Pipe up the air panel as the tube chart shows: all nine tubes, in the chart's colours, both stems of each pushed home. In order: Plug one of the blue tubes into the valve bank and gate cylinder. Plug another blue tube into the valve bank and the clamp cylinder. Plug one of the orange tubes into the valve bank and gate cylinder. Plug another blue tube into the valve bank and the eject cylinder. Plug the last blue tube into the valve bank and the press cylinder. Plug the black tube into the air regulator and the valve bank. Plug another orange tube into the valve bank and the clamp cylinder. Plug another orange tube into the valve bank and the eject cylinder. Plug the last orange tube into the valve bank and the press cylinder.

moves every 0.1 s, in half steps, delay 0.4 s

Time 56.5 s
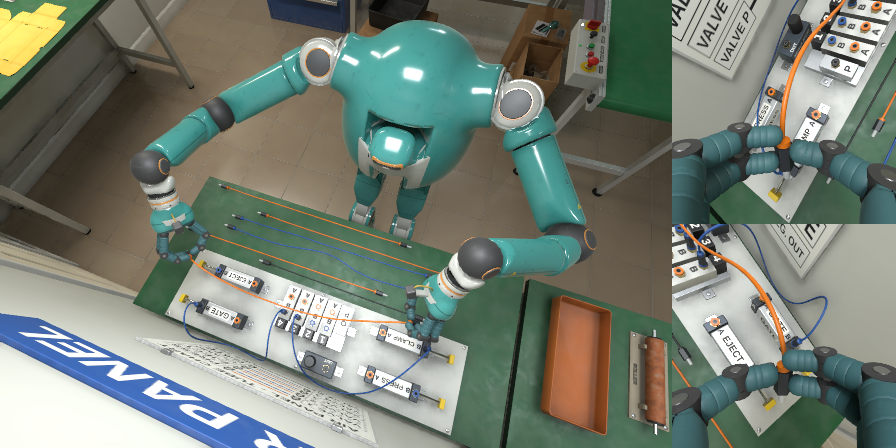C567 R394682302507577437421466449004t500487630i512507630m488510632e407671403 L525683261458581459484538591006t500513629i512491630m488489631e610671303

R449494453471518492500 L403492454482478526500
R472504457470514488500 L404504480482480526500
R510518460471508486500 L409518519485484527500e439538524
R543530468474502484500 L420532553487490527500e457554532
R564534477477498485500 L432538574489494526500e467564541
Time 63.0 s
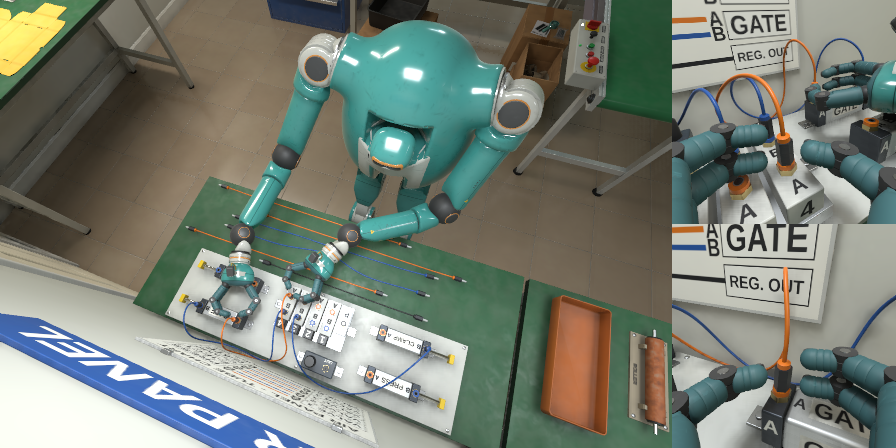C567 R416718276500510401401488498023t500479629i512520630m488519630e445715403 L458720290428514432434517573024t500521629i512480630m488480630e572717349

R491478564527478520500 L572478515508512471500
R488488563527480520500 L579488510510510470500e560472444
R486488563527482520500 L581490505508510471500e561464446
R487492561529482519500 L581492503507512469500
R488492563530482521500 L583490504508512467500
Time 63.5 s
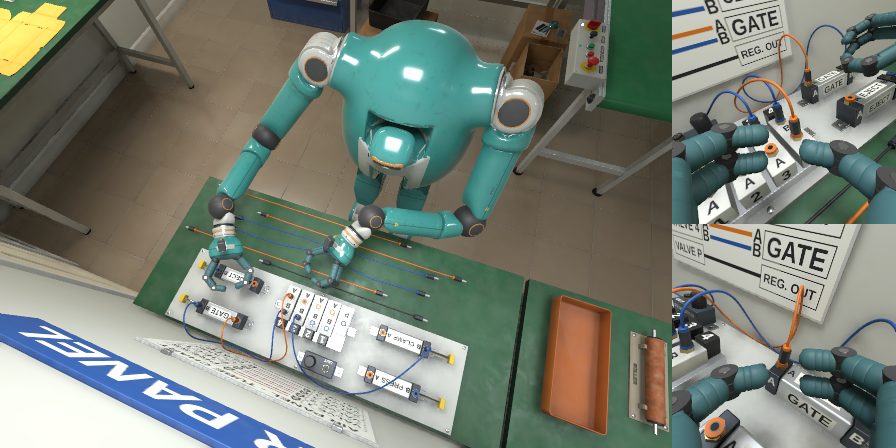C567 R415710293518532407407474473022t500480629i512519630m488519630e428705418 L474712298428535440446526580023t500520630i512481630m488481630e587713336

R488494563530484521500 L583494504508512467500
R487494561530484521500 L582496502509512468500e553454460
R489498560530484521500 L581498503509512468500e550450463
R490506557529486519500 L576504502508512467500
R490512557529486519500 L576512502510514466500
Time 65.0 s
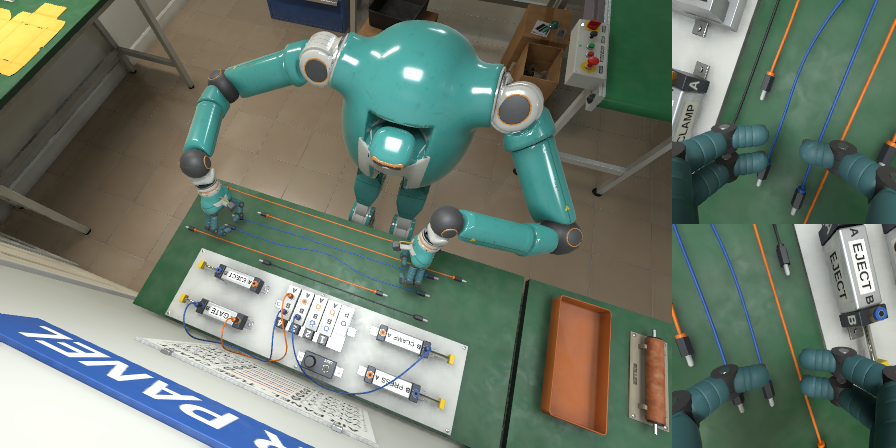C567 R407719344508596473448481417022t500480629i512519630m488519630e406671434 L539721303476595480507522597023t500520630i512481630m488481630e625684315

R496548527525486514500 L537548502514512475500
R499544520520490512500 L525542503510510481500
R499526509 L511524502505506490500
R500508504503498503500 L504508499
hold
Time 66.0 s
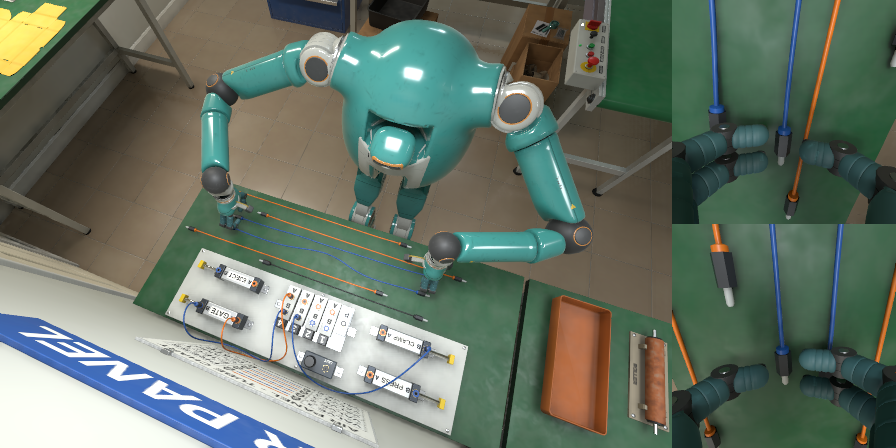C567 R404734357492600503465500406022t500480629i512519630m488519630e406672430 L557736305507600497527501596023t500520630i512481630m488481630e626681314

R504512505
R504508509
R503504514
R503500514
R503500507
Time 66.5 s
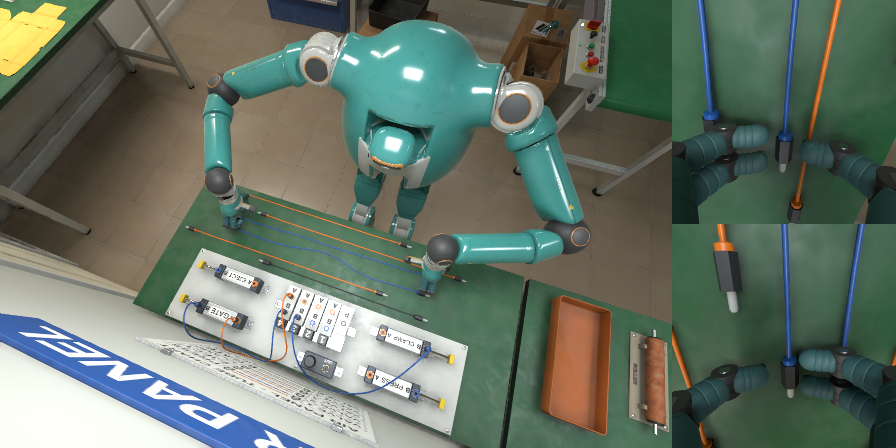C567 R406738359492600502467500405022t500480629i512519630m488519630e406673431 L557738304508600498530500596023t500520630i512481630m488481630e626682314

hold
hold
R500500496499506498500
R499500492499512498500 L499502498501500502500
R497502493500510500500 L499506498
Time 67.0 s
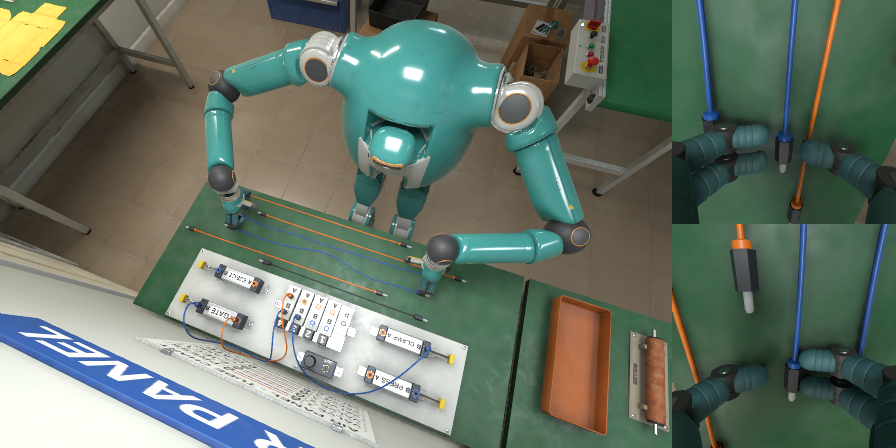C567 R406739361492600502467500405022t500480629i512519630m488519630e406672433 L557738304508600498530500596023t500520630i512481630m488481630e626682314

R498504494502508499500 L502508499
L500510500
R499502498500502500500 L500510500
R500502500
hold
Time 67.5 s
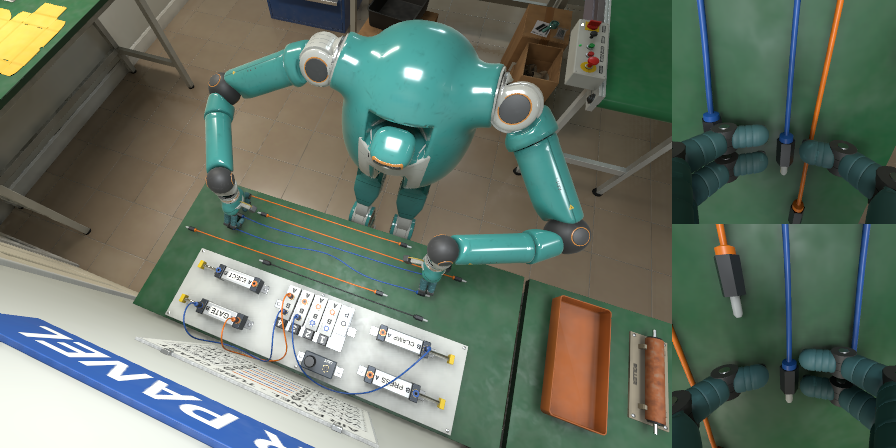C567 R406739360494600503460500408022t500480629i512519630m488519630e407674432 L557739304507600498530500595023t500520630i512481630m488481630e626682315

hold
hold
Rt500504500i500495500m500495500 Lt500496500i500505500m500505500
hold
Rt500504500i500495500m500495500 Lt500496500i500505500
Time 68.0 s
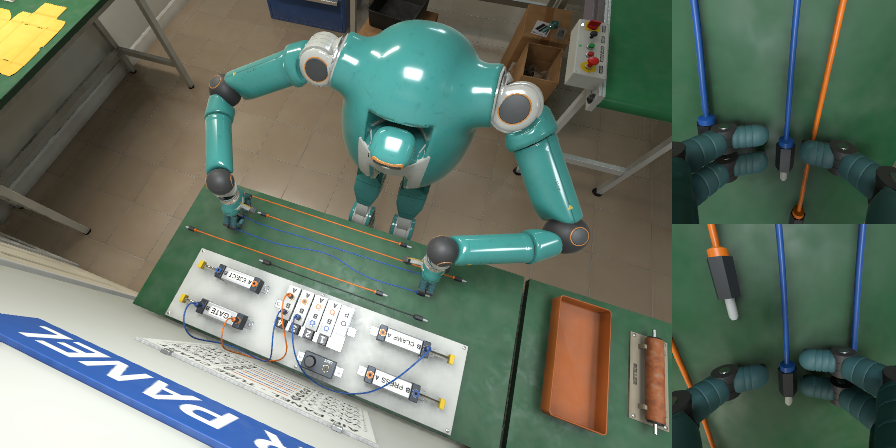C567 R406740359494600503460500409022t500480629i512519630m488519630e407674431 L557740304507600498530500595022t500520629i512481630m488481630e626683315

Rt500503500i500495500m500495500 Lt500497500i500505500m500505500
Rt500503500i500495500m500495500 Lt500497500i500505500m500505500
Rt500503500 Lt500497500
Rt500499500i500501500m500499500 Lt500501500i500501500m500501500
Rt500501498i500499499m500498498 Lt500497498i500502499m500503499
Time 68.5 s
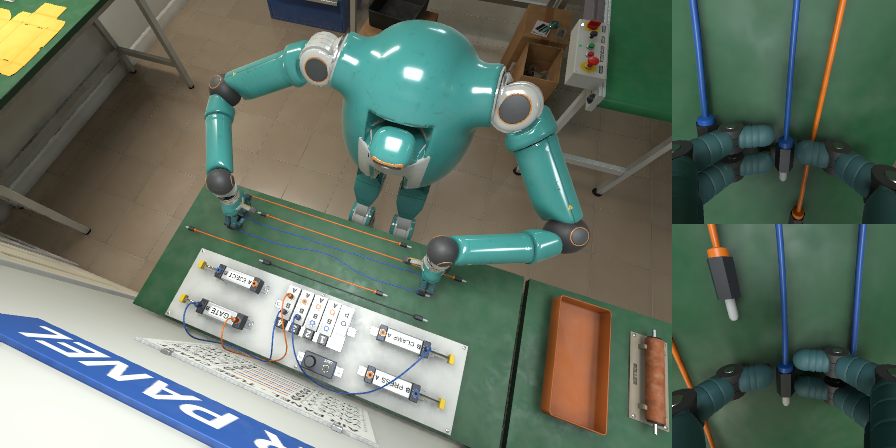C567 R406740359494600503460500409012t500484629i512514630m488514630e407674431 L557741304507600498530500596013t500516629i512486630m488486630e626683315

R500496500 L500496500i500502499
R500490500t500503499i500497499m500497499 L500490500
R502480499 L498480501t500497499i500502499m500503499
R504472499t500503499m500497499 L496472501i500503499
R503476497t500504499i500497499m500496499 L496476500t500496498m500504498
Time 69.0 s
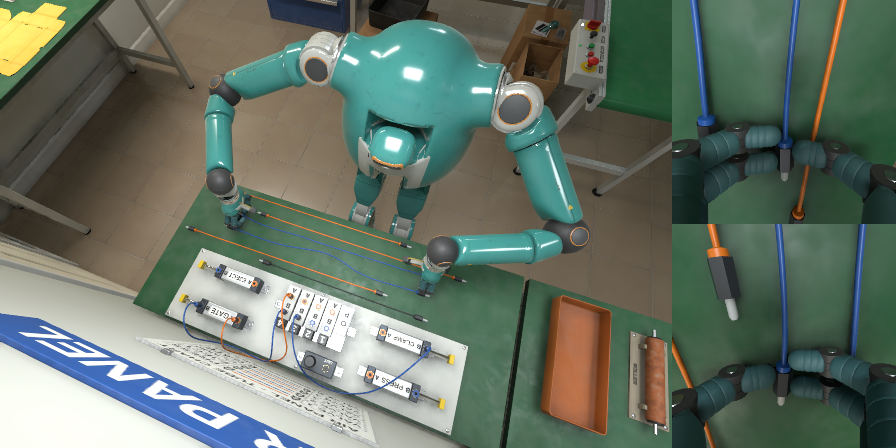C567 R406739359494600503460500409008t500486628i512511630m488511630e407674432 L557740304507600498530500596007t500514629i512490630m488489630e626683315

Rt500504498m500496498 Lt500495498i500504499
R500498500t500505498i500496499m500495498 L500498500i500504498m500505498
Rt500506497i500496498
Li500503498
Rt500505497i500496498 Lt500496498i500503499m500504498
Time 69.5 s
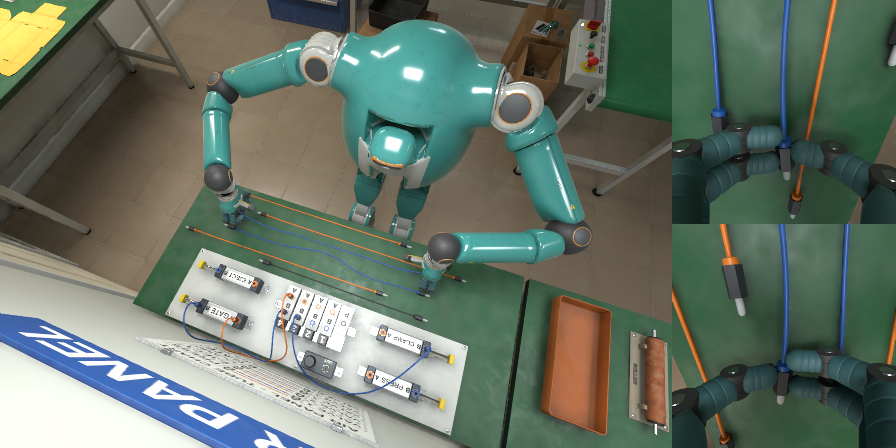C567 R407734359493600503460500409006t500486629i512509630m488511630e406672431 L556735304507600498530500595006t500513629i512491630m488489630e626681313

R496488495497502499500 L494488496499498503500t500495497i500504498m500505498
R490466487491504495500 L485466489497494510500t500494497
R483442479486510491500 L473442480493492516500
R476426473480514488500 L465424475489490521500
R472414466476516488500 L459412471486486525500
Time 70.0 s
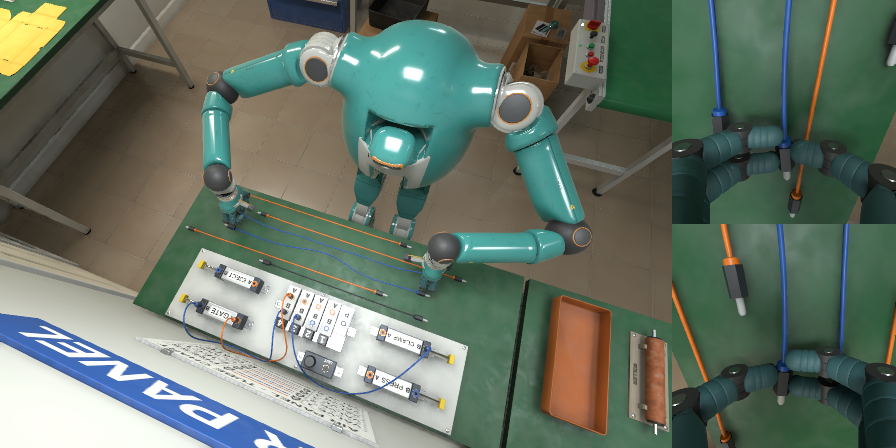C567 R406733359494600503459500409006t500487629i512509630m488511631e406671431 L555734304506600498529500596006t500513629i512491630m488489631e626681313

R473414463476516488500 L457412472487486527500
R472414462473514487500 L456412470485486527500
R472414462471514488500 L456414470484486526500
R472416462471514488500 L453414469485486527500
R469418459470514488500 L452418465485486527500
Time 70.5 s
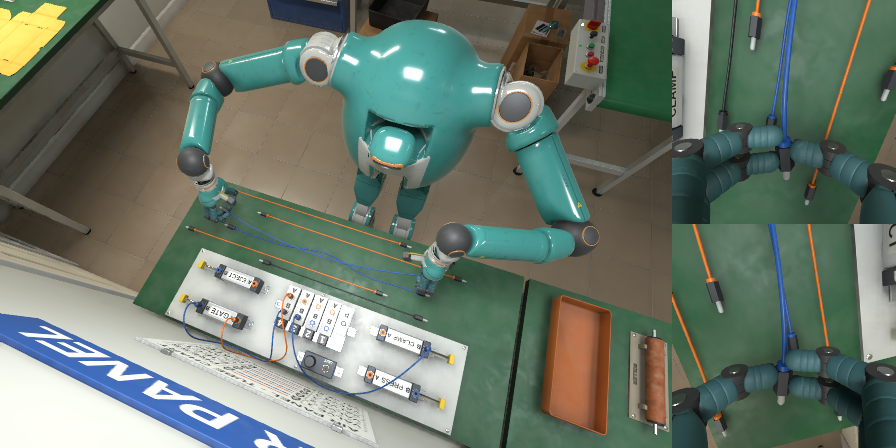C567 R401713350503599484448488416006t500487629i512509630m488511631e404664433 L545714297487598487517515597006t500513630i512491630m488489631e625675310

R467428453468514489500 L449428458488484529500
R464444447468516489500 L444442451488484529500
R461460440468516489500 L437458443488484529500
R459472432468516489500 L432472436488482529500i500505497m500506497
R457482429468516491500t500506497i500495498m500494498 L431482433488482529500t500493496m500507497
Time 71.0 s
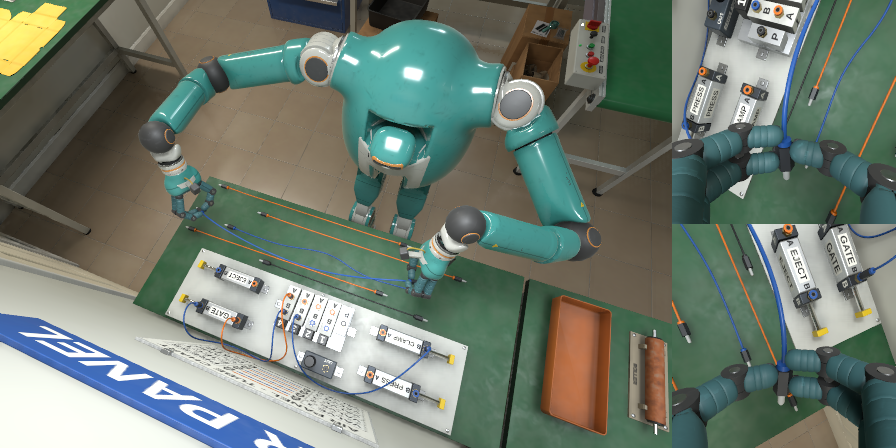C567 R393690338510589456435472429006t500487629i512509630m488511631e403662433 L532691287466589471498530595006t500513630i512491630m488489631e619670306

R456486427469518493500i500496498 L427486430487484527500t500492496i500506497e457514493
R456486425469518493500t500507496i500495497m500493497 L427488430487484527500t500492495m500508496
R457488424469518493500t500508496i500494497 L427488430488484529500i500506497
R459488424469520493500m500492496 L427488430486484529500
R465492428468520491500 L429490433486484529500
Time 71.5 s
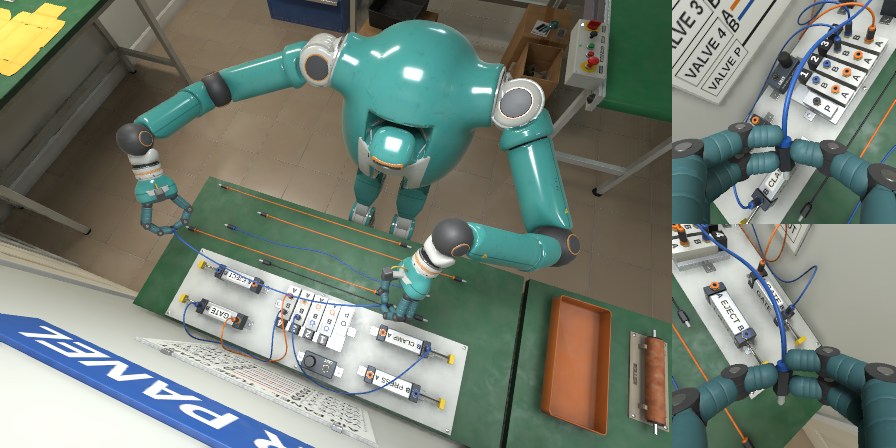C567 R381682319510571430422461450006t500487629i512509631m488510631e404668423 L513683269450574455474537589006t500513630i512492630m488490631e608673304

R479502442468516489500t500508495 L430500452486484531500
R500516461469512486500 L430514476487486533500
R527532492472508483500 L438534507488490535500e467564537
R553546520475504480500t500507496m500493497 L451550540490494534500
R571556539476500477500i500496497 L459560561492498533500
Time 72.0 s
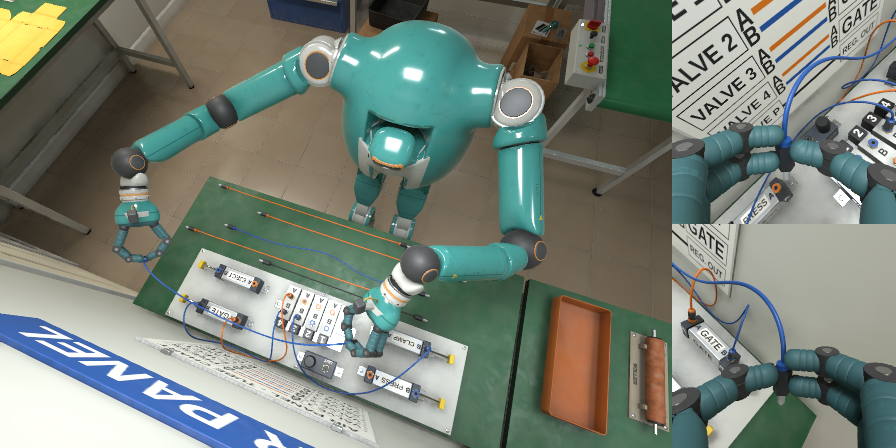C567 R372679299502547412412459475005t500487630i512508631m488510631e408677410 L493679251441553439451537579005t500513630i512492631m488490631e592679305

R575556548477500479500i500495497 L465558565493500531500
R572560547479502478500t500508495i500494497m500492496 L469562564494500528500t500492496
R565568541479506478500t500509495 L472570556494500528500t500493496i500505497m500507497
R555576526481508479500 L474578538496500527500e484566592
R537578507483512483500 L477578518495498526500e473552586
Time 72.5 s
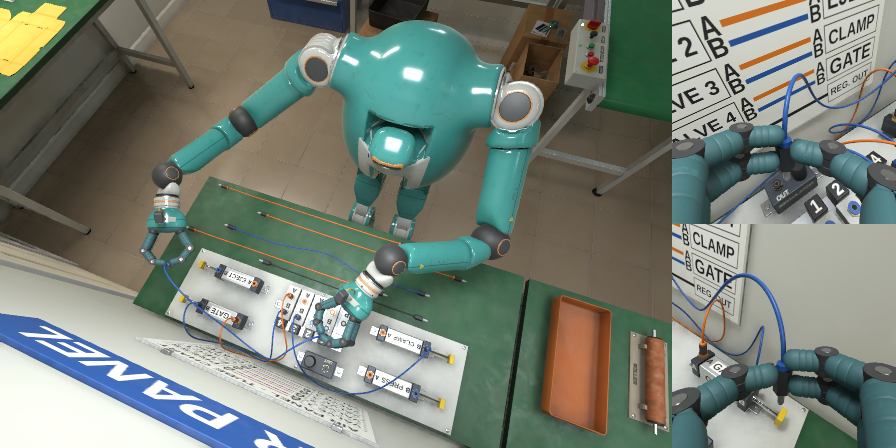C567 R386691304506525403405472487005t500487630i512508630m488510631e419697422 L479692261432528433438525574005t500513630i512492631m488490631e586700320

R522570489486512486500t500507497i500496498m500493497 L478570500495498519500i500504498m500506497e463536577
R511560483490508491500 L482560492496498512500e459522559
R502532484 L488534492
R502518493499500498500t500507496 L495518498501498502500
hold
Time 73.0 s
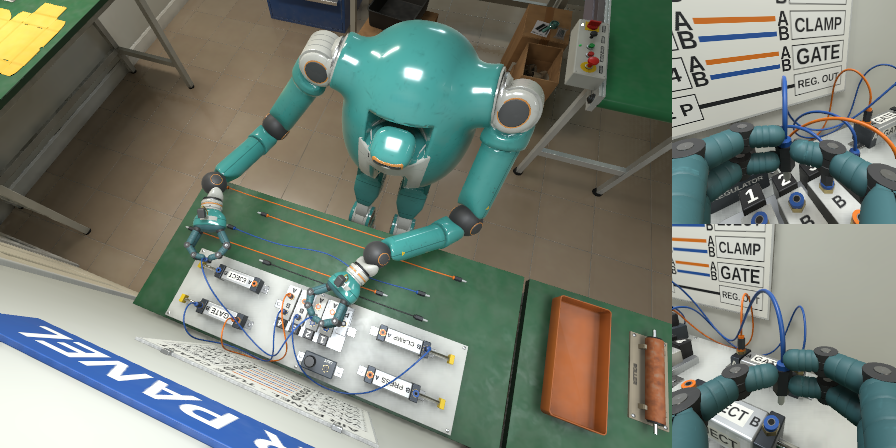C567 R398711309500508400401488499005t500487630i512508631m488510631e440715429 L472711269428509431433513573005t500513630i512492630m488490631e580717343

R500500500 L500500500
hold
hold
R500502500 L498504501
R499504503 L498508501
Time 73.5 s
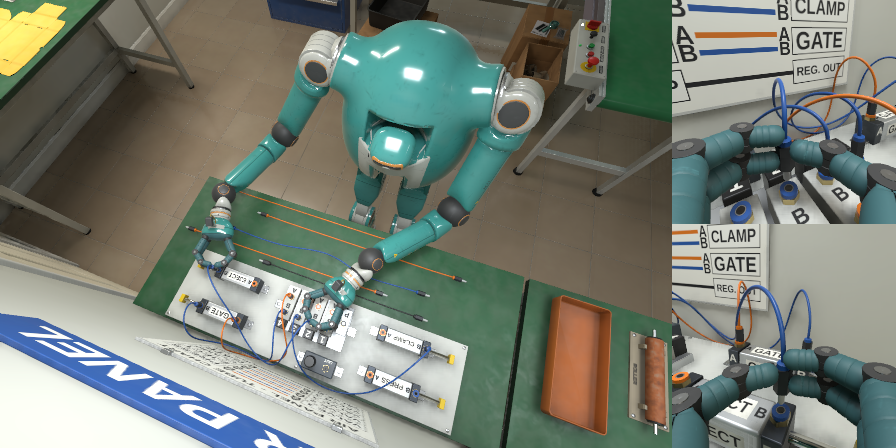C567 R398715307498505400401489501005t500487630i512508631m488510632e444717426 L470716268428506431431512572005t500513630i512492631m488490631e575718348

R499508503 L498510501
R500508500 L498512501
R500506500 L500510500
R500506500 L500508500
R500508500 L500508500
R500508500 L500510500
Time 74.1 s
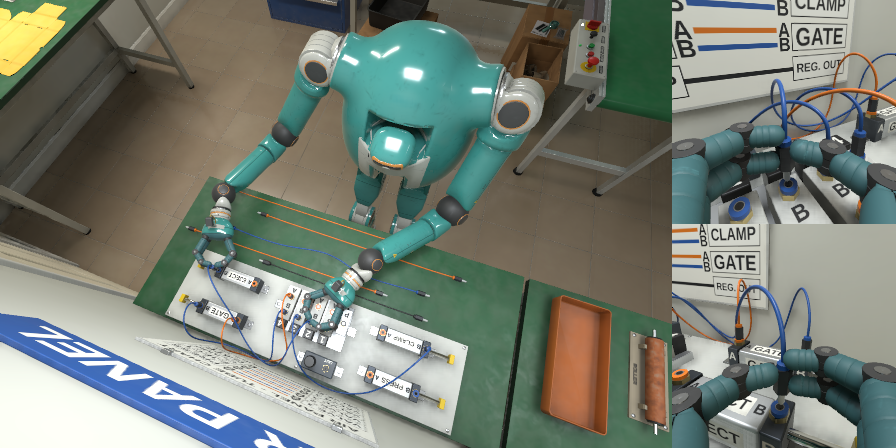C567 R398716307498505400401489501005t500487630i512508631m488510632e444717425 L470717268428506431431512572005t500513630i512492631m488490631e574718349

Li500505497m500507497
R500506500i500495497
Rt500508495i500494497m500492496 Lt500492495i500506496m500508496
Rt500509494i500494496 Lt500491495
Rt500511493i500492495m500490494 Lt500489494i500508496m500510495
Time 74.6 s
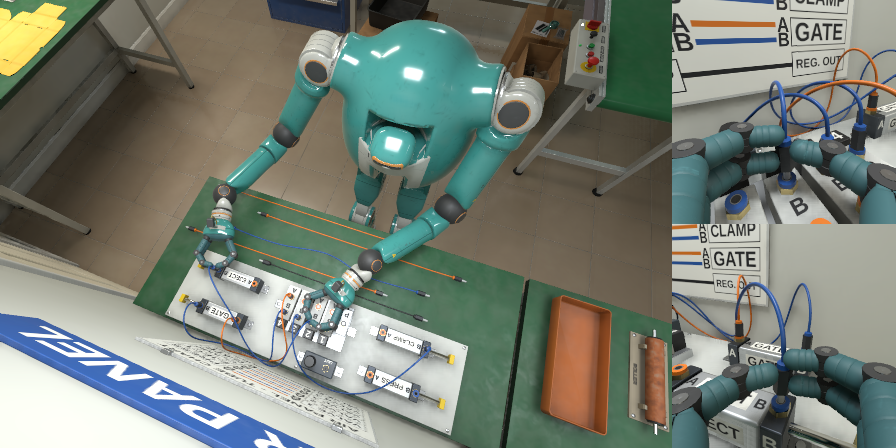C567 R398717307498505400401489501005t500487630i512508631m488510632e445718425 L470719268428506431432512572005t500513630i512492631m488490631e573718351

R500506500t500516488i500487492m500485491 L502508499t500484489i500512492m500514492
R500508500t500519486i500485490m500483489 L502510499t500481487i500515491m500517490
R500514500m500482489 L502516499t500481486i500515490
R499522503t500520485 L501520497m500518489
R498526501 L501528497
R500534500 L501534497
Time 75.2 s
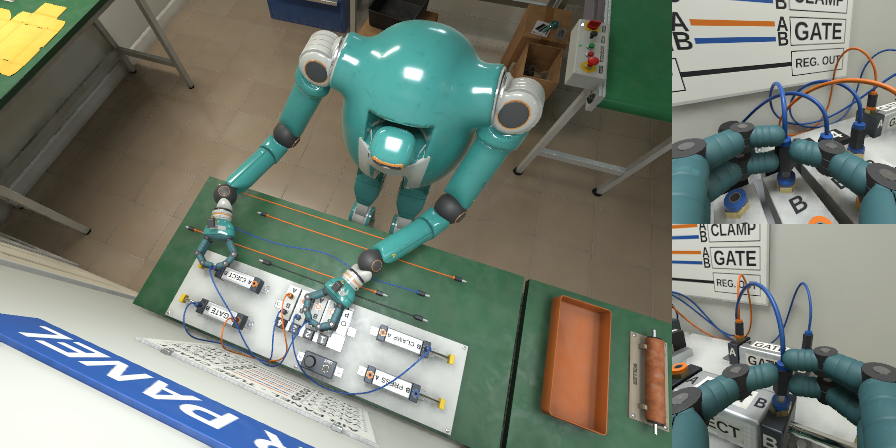C567 R398718307498505400401489501004t500487630i512506630m488510631e445718425 L470720269428506431432512572004t500512630i512493631m488489631e573718351

R498536501 L503538497
R498532501 L500532496
L500534496
R497530499 L500532496
R497520499 L502522495
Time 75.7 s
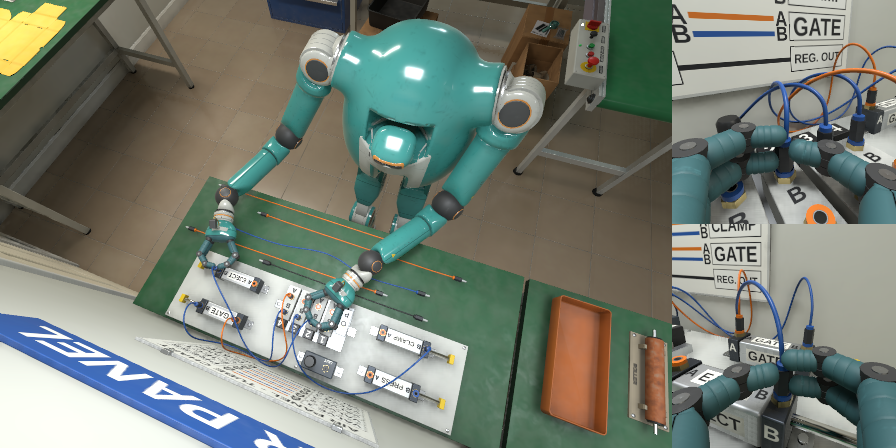C567 R398720307498503400401489501003t500488631i512506630m488510632e447718423 L470721269428504431432512572004t500512630i512494630m488489631e571718354

R497510499 L502512495
R497502499 L500506496
R497498499 L500500496
R497496499
hold
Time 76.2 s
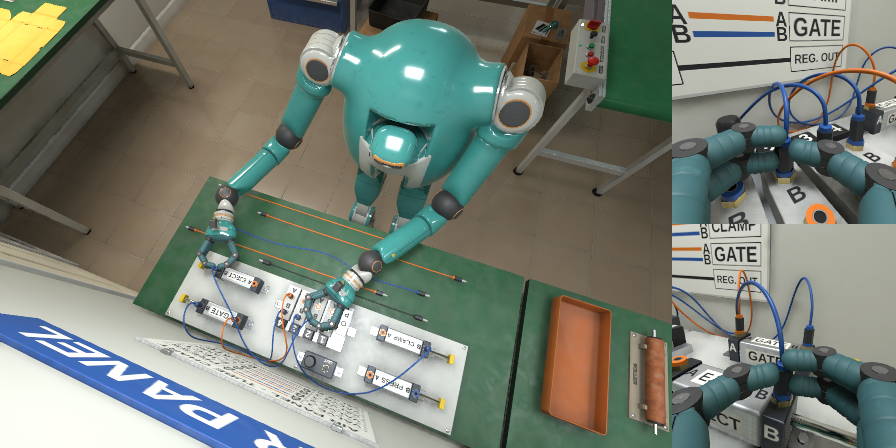C567 R398720307498504400401489501003t500488631i512506630m488510632e446719424 L470721269428505431432512572003t500512630i512493630m488489631e572719353

hold
R498500501t500518487i500488492m500484490 L499502498t500483487i500512492m500516490
R500504500t500508493i500498497m500493495 L500504500t500492493i500502496m500507495
Rt500497498i500509500m500505498 Lt500504498i500491499m500496498
Rt500492500i500513500m500509499 Lt500509500i500487500m500492499
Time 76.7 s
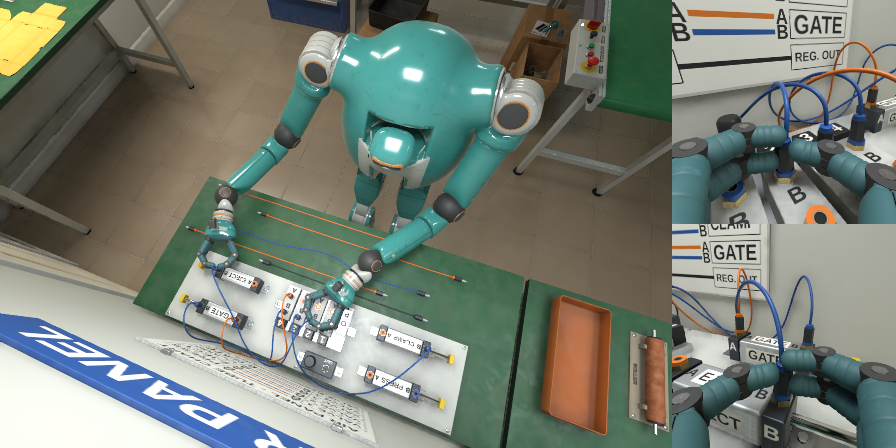C567 R398720307499505400401489501003t500488631i512506630m488510632e446719425 L470721269428506431432512572003t500512630i512494630m488489631e573719352

Rt500491501i500513501m500510500 Lt500509501i500487501m500491500
R500506504t500493500i500508500m500506500 L503504503t500507501i500493502
R501500525505498502500t500498499i500503500m500502500 L516490513502502495500t500502500i500498501m500497501
R499488548510494505500 L529468525504504488500e572496448
R500472554516488509500t500501500 L531438529503506481500t500499500e576478421
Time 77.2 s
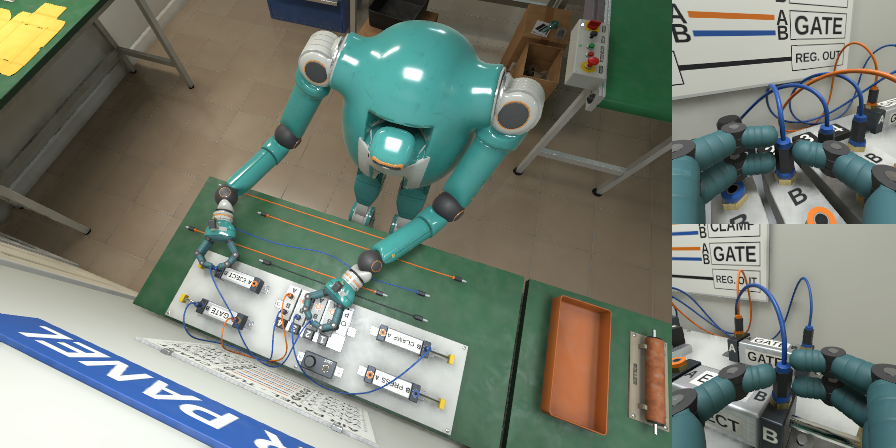C567 R398719307498505400401489501018t500482630i512517630m488517630e446718424 L470721269428506431431512572019t500519630i512483630m488483630e572719352

R498462550521480515500 L528418523506506476500m500501500e559460408
R498464544526478518500 L531422518506506472500e547450411
R498472537528478517500 L537440518505508470500e542448421
R499478530528480517500 L549462515507510469500
R499484526529480519500 L557480514509510468500
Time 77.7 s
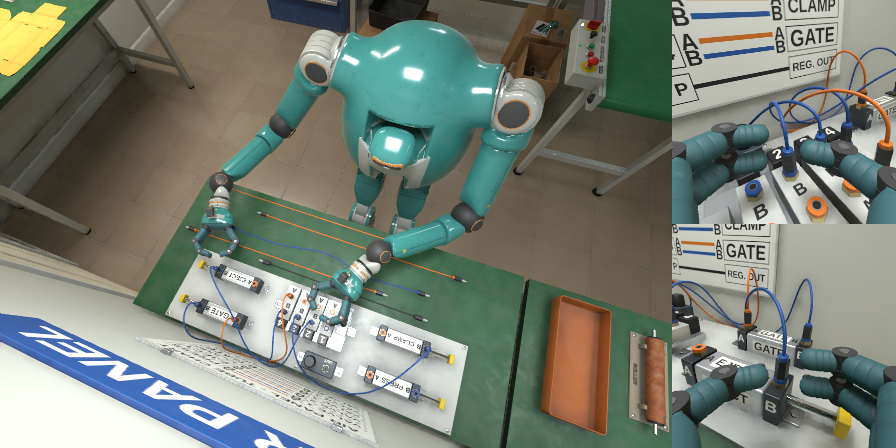C567 R399714318506516402402482491022t500480629i512520630m488519630e438713436 L477708274428517433436518574023t500520630i512481631m488480631e587715338

R499488524529480519500 L563490512508512467500
R499490524530482516500 L565494511508512467500
R500492522531484518500 L565494511508512467500e550442457
R500492522531484518500 L565496511508512467500
R502494521531482518500 L565498511510514466500
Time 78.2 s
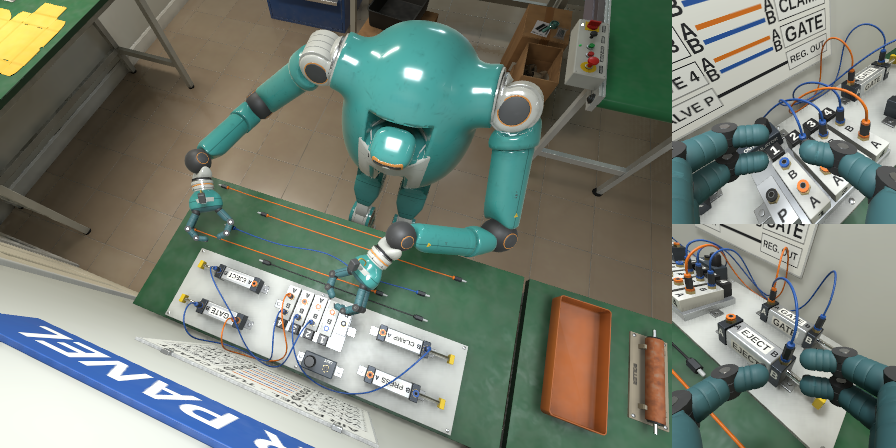C567 R399709327519544412410472466022t500480629i512520630m488519630e422697443 L491699279431542441450531581022t500520630i512481631m488481631e600701321

R502498521531482518500 L563504512510514466500
R502506521531484518500 L562514510510514466500
R502512521531486518500 L560524511512514465500
R503520518529486519500 L557532510512514465500
R501528519529486519500 L556542510514516464500
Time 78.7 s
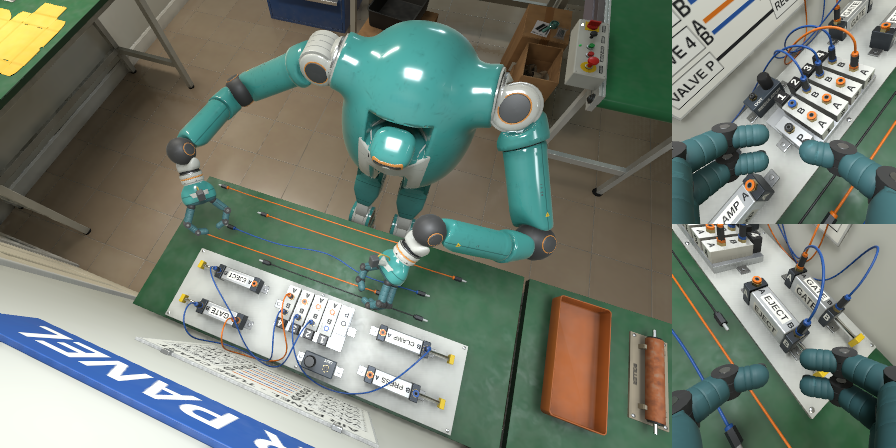C567 R399707333521570432422470444022t500480629i512520630m488519630e412682442 L509699283442566453471537588022t500520630i512481631m488481631e612687312

R501530519530486516500 L556548510515516466500
R503532518530486516500 L554548511515514466500
R503532518528486517500 L555548509515516466500
R503532518528486517500 L553550509515516466500
R503534518528486517500 L553552509515516468500
